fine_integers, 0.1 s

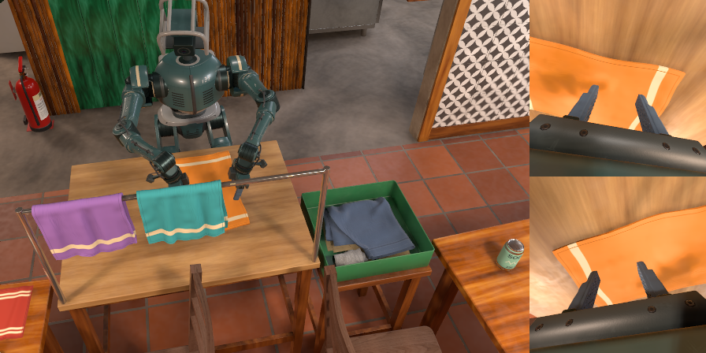R 606 -98 887, -6 25 -97, -100 0 7, 61. L 602 94 881, -9 -24 -97, 100 -1 -9, 61. Base. Camera 1932 -110 2242, -70 17 -69, 22 98 1
60625,-9813,88725,-20997,21273,3405,6098,60213,9423,88091,21284,21318,-3634,6097,0,0,0

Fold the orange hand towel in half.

60637,-9814,88714,-21001,21281,3424,6098,60206,9448,88114,21281,21300,-3621,6097,4965,-70,7
